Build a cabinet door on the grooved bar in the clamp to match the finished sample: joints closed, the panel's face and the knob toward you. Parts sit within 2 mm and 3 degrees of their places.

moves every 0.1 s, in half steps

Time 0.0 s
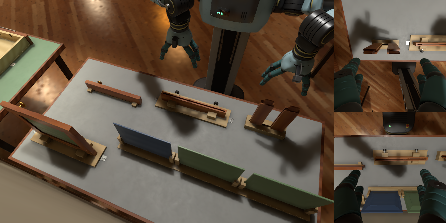C559 R504643399500600500592500461112t519434631i519566631m481566631r481434631e466601464 L591646365500600500408500538112t519566631i519434631m481434631r481566631e657603403

R500500502 L500498502
R500494502 L500494502
R500482502e500484498 L500482502e498482498
R499462504e500464498 L499462504e498464500
R501444504e502448498 L501444504e498448500
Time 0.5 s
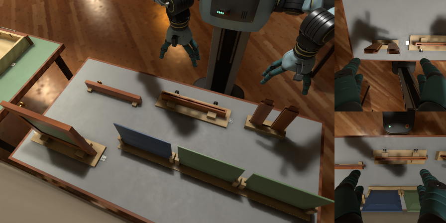C559 R504640398500600500592500461112t519434631i519566631m481566631r481434631e466598464 L591643365500600500408500538112t519566631i519434631m481434631r481566631e657600403

R501434504e502444498 L501434504e496442499
R501434504e503442497 L501434504e496442499
R500438502e503444497 L500436502e496442499
R500444502e500446498 L500444502e497444497
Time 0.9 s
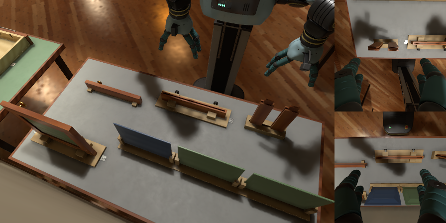C559 R504630399500600500592500461112t519434631i519566631m481566631r481434631e466589464 L592633365500600500408500538112t519566631i519434631m481434631r481566631e657591403

R500446502e500446498 L500446502e497444497
R500454502e498448498 L500454502e498446498
R499468504e498460498 L499468504e498460498
hold
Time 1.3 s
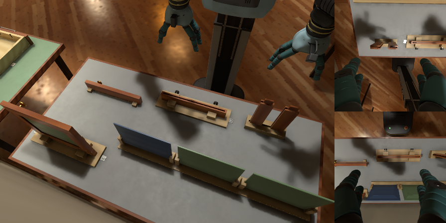C559 R504622399500600500592500461112t519434631i519566631m481566631r481434631e466581464 L591625365500600500408500538112t519566631i519434631m481434631r481566631e657583403

hold
hold
hold
B501499500
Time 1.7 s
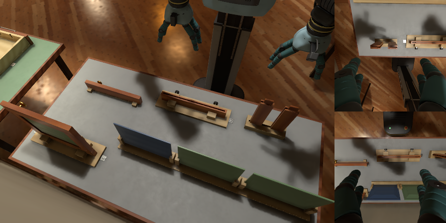C559 R504622399500600500592500461112t519434631i519566631m481566631r481434631e466580464 L591625365500600500408500538112t519566631i519434631m481434631r481566631e657582403

B508494500
B519485500
B530476499
R485506495 B539469499
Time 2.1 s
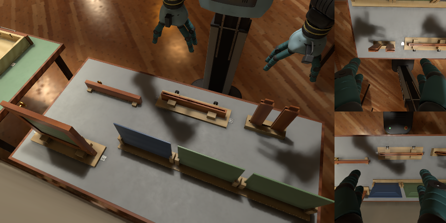C559 R498621395499600500592501461112t519434631i519566631m481566631r481434631e458580459 L585624361499600500408499538112t519566631i519434631m481434631r481566631e648581398

L487500495 B544464499
B546463499
B543465498
B538470499
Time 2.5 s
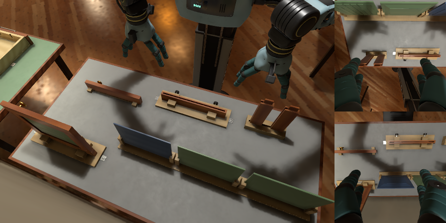C559 R473622382500600501592500461112t519434631i519566631m481566631r481434631e436580448 L560625348500600500408500539112t519566631i519434631m481434631r481566631e627582386

B529477499
B519485499
hold
hold
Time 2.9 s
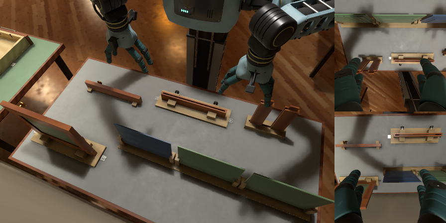C559 R462622377501600500592500461112t519434631i519566631m481566631r481434631e426579443 L549625343500600500408500539112t519566631i519434631m481434631r481566631e617582381

hold
hold
hold
hold
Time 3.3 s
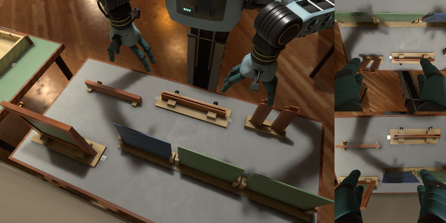C559 R465622378500600500592500461112t519434631i519566631m481566631r481434631e426580443 L552625343500600500408500539112t519566631i519434631m481434631r481566631e617582380

hold
hold
hold
hold
